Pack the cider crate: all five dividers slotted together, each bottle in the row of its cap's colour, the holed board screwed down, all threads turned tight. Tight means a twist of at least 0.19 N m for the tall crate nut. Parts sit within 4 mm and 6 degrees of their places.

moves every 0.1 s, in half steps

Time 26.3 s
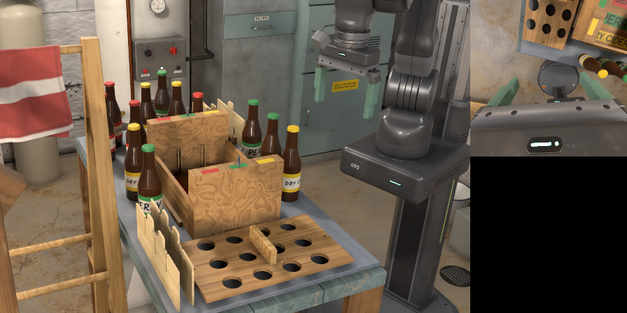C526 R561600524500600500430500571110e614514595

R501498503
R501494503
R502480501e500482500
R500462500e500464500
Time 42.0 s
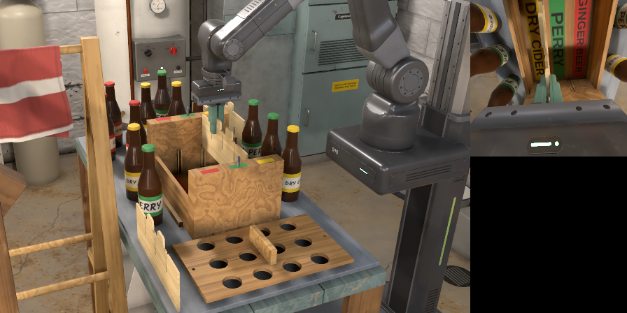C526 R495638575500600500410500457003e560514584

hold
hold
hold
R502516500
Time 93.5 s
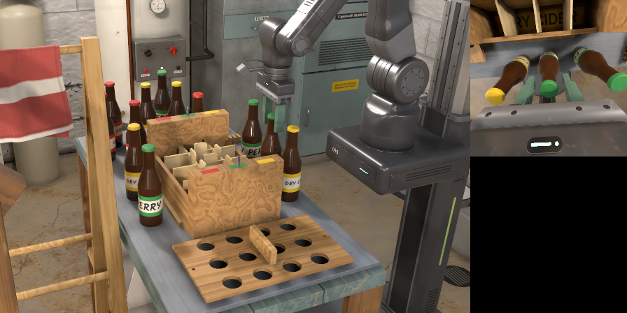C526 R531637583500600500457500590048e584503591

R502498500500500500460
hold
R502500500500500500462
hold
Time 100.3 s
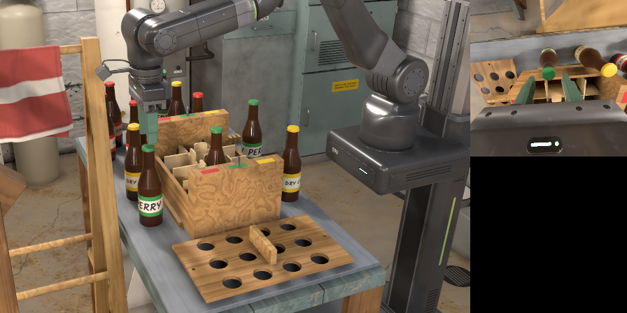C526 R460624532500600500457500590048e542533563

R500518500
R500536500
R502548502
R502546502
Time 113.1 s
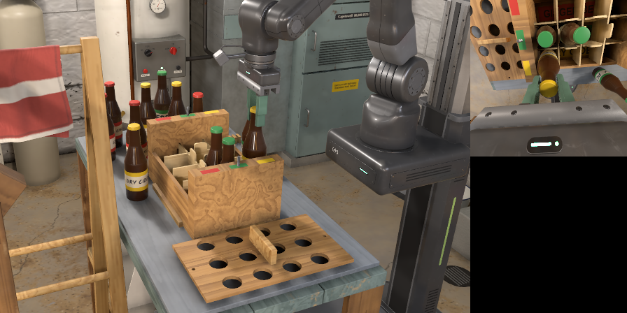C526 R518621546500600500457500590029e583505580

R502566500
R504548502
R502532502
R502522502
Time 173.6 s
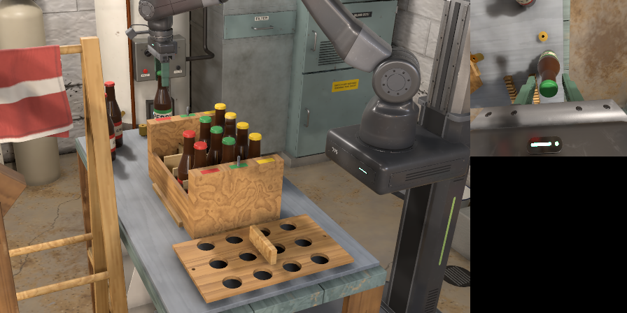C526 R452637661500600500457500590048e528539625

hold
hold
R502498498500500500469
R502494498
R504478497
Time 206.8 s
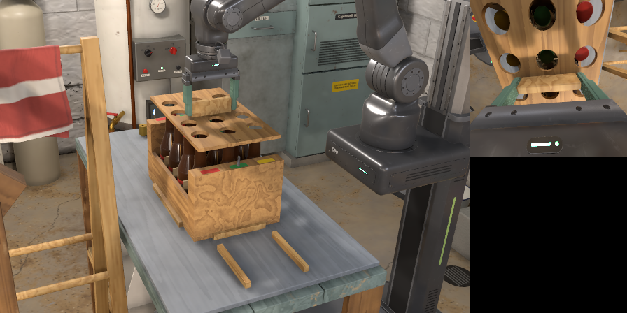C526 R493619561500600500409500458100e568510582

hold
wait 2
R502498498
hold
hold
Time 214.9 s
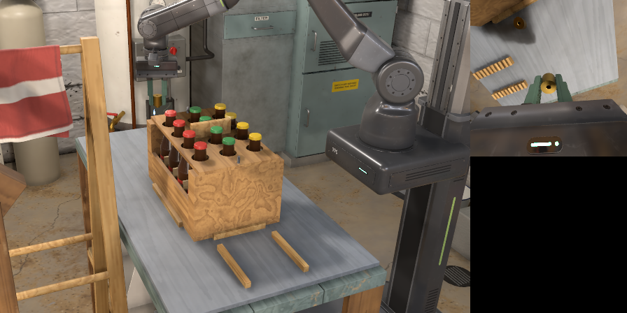C526 R454641629500600500401500484024e530534608

R542448443500464500500
R541448445500462500500
R541448445500462500500
R539448444500464500500
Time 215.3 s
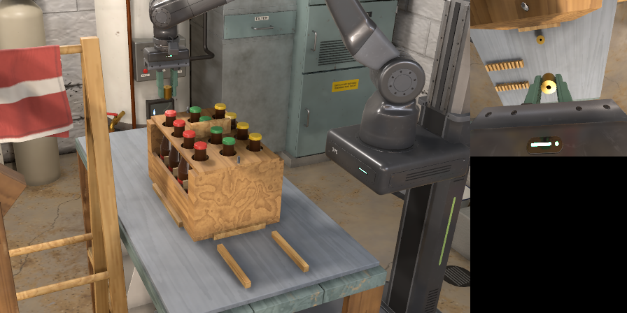C526 R462630617500600500409500458024e541524602

R539448444500464500500
R542448443500462500500
R542448443500462500500
R539454444500464498500
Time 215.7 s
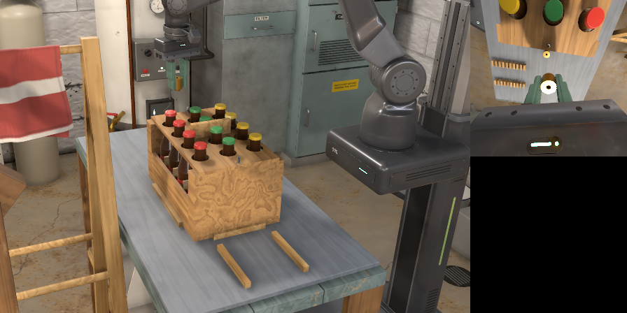C526 R469621607499600500422500437024e552516597

R537486450498466498500
R532520456498470500500
R522538472500482500500
R512540487500492500500
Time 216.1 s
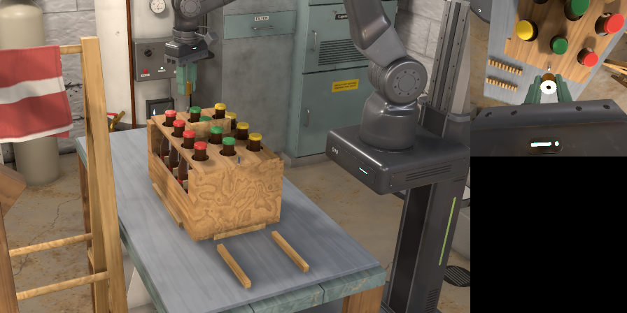C526 R476622596500600500440500420024e555514594

R504526497
hold
hold
hold
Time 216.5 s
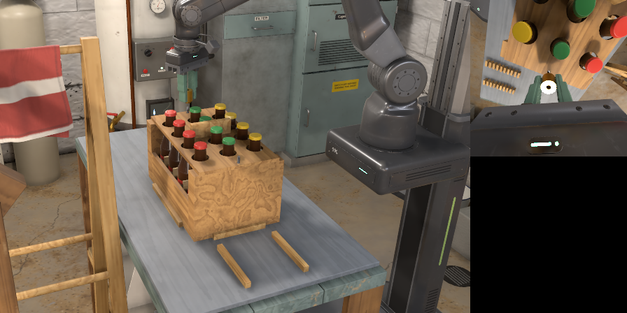C526 R477625596500600500441500420024e554515593

hold
R502506500
R502516500
R502520500
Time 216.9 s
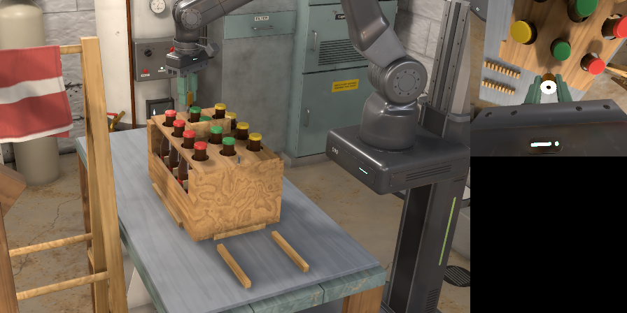C526 R476628596500600500441500420024e553516593

R502518500
R502516500
R502514500
R502508500
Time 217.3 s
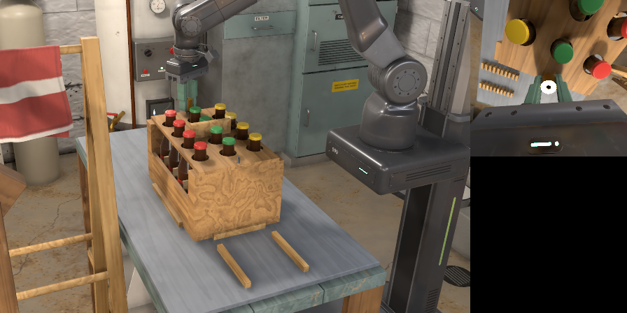C526 R477631596500600500441500420024e551517593

R502502500
hold
hold
R502502500500544500500
R502502500500590500500
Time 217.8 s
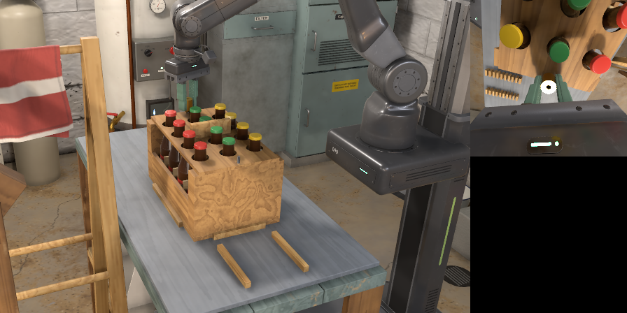C526 R476631596500600500425500434024e551517593

R502502500500608500500
R502502500500610500500
R502502500500612500500
R502502500500612500500
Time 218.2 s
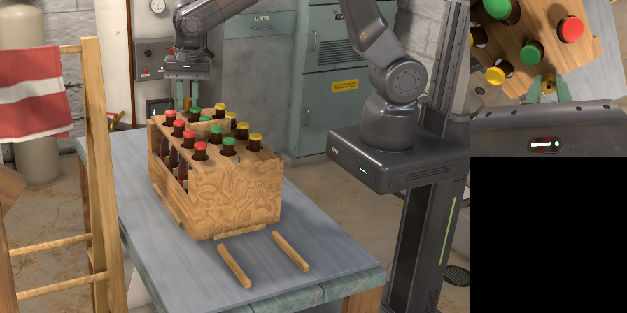C526 R477631596500600500400500509024e551517593

R502500500500610500500
R502500500500610500500
R502500500500610500500
R502500500500610500500
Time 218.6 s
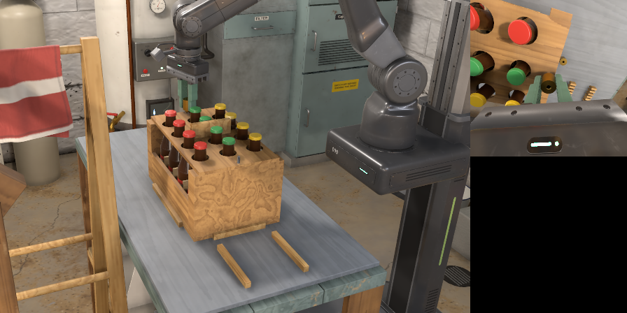C526 R477631596500600500438500578024e551517593

R502500500500610500500
R502500500500610500500
R502500500500610500500
R502500500500608500500
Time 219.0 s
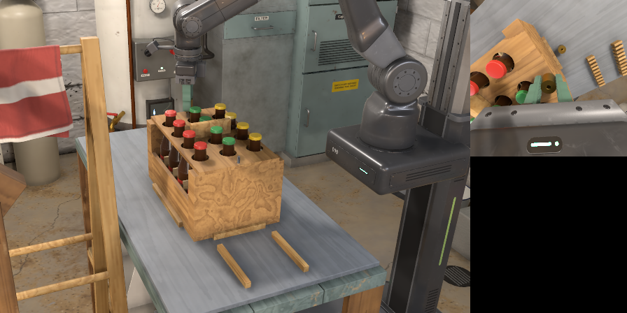C526 R477631596500600500514500599024e551517593

R502500500500608500500
R502500500500610500500
R502500500500610500500
R502500500500610500500
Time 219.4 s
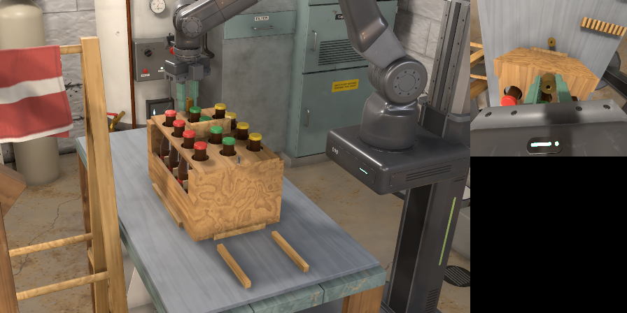C526 R477631596500600500581500559024e551517593

R502500500500610500500
R502500500500610500500
R502500500500608500500
R502500500500608500500
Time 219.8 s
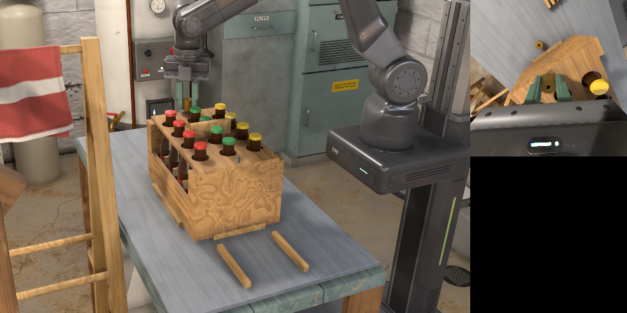C526 R477631596500600500598500482024e551517593

R502500500500610500500
R502500500500610500500
R502500500500610500500
R502500500500602502500
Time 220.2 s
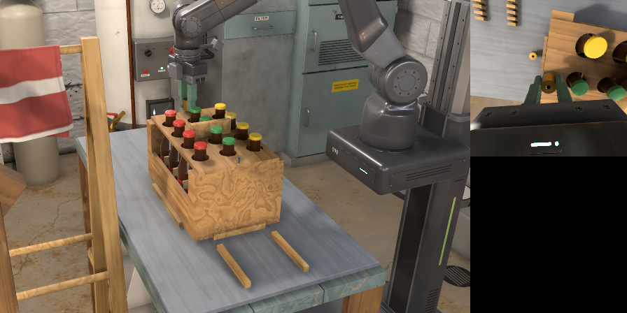C526 R477631596500600500555500417024e551517593

R502500500500564502500
R502500500500524500500
hold
hold
R502500500500500500510
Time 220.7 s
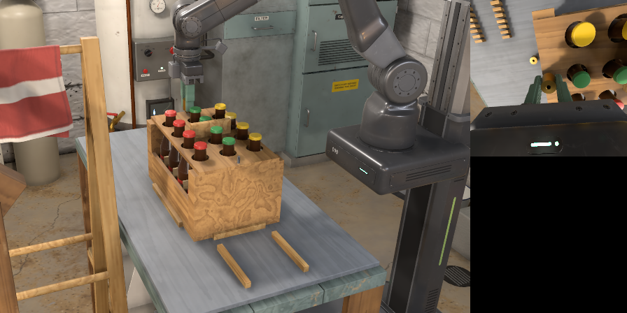C526 R476631596500600500538500408024e551517593

R502500500500500500509
hold
hold
R502498500500492500500
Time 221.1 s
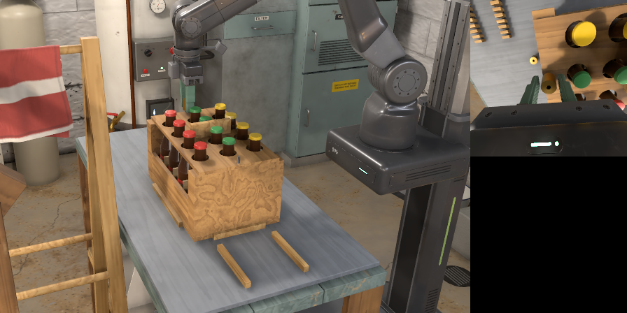C526 R476632596500600500538500407033e551517593

R502498500500454500500
R502498500500414500500
R502498500500396500500
R502498500500392502500
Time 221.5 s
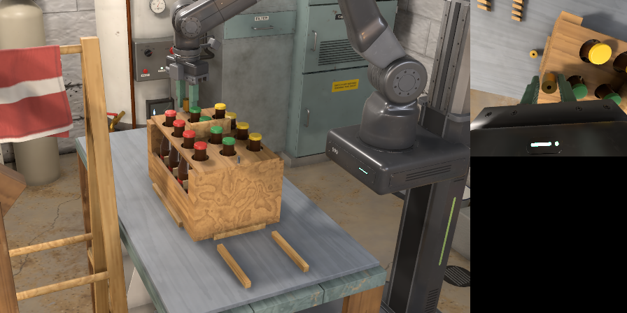C526 R476631596500600500573500431033e551517593

R502498498500392500500
R504498499500392500500
R502500500500392500500
R502500500500390500500
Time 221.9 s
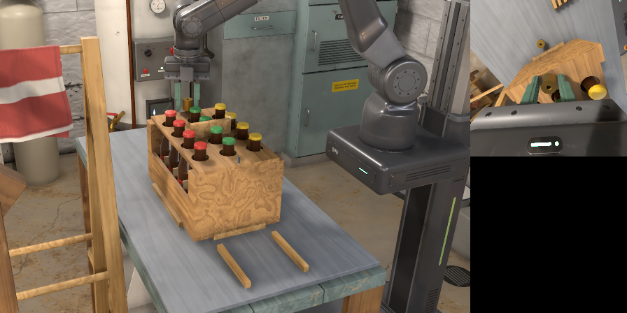C526 R476631596500600500599500514033e551517593

R502498500500390500500
R502498500500392500500
R504498501500392500500
R502498500500392500500
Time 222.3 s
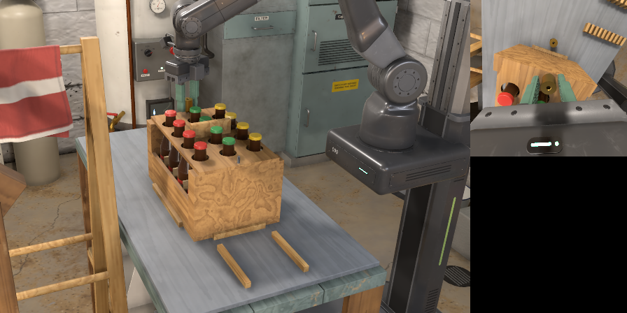C526 R476631596500600500566500575033e551517593

R502498500500392500500
R502500500500392500500
R502500498500392500500
R502498498500392500500
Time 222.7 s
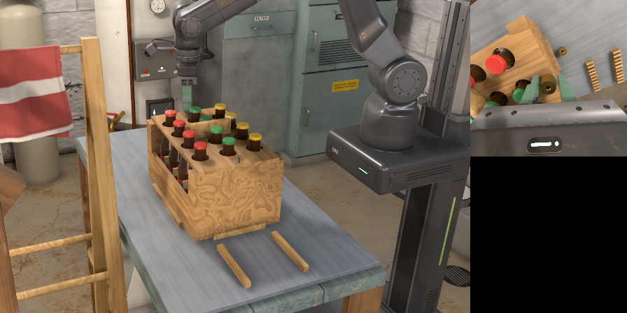C526 R476632596500600500483500598033e551517593

R502498500500390500500
R502498500500390500500
R504498501500392500500
R504498501500392500500
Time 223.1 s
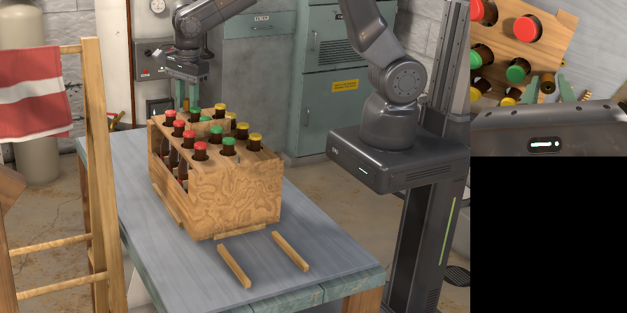C526 R476631596500600500417500556033e551517593

R502498500500392502500
R502500500500392502500
R502498500500392500500
R502498498502392500500
